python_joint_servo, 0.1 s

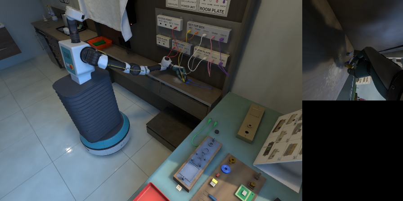R joints 58 23 30 -54 -63 27, 581 -632 772, -46 -67 -58, 77 -63 12, 4, tips 15 34 125, 16 60 126, 6 44 75, -10 40 66, -22 39 59. Torso joints 203. Base. Camera -471 -1239 1643, 52 51 -68, 65 -76 -7
arm.servo_j([1.021, 0.394, 0.531, -0.940, -1.102, 0.476])
arm.gripper.move(0.004)
arm.move_thumb(0.015, 0.034, 0.125)
arm.move_index(0.016, 0.060, 0.126)
arm.move_middle(0.006, 0.044, 0.075)
arm.move_ring(-0.010, 0.040, 0.066)
arm.move_little(-0.022, 0.039, 0.059)
torso.move(0.203)
base.move(0.000, 0.000, 0.000)

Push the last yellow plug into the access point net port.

arm.gripper.move(0.000)
arm.move_thumb(0.016, 0.044, 0.121)
arm.move_index(0.018, 0.050, 0.122)
arm.move_middle(0.006, 0.044, 0.072)
arm.move_ring(-0.010, 0.040, 0.063)
arm.move_little(-0.021, 0.040, 0.057)
